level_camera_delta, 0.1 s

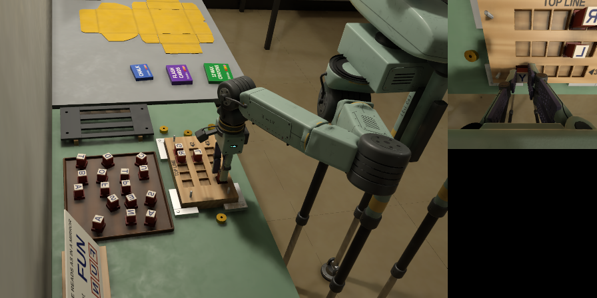R 108 816 895, 0 100 0, -27 0 96, 20. Base. Camera 879, 9 63 77, 99 -14 0

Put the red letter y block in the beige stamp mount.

R500504500500500500492 B500500500
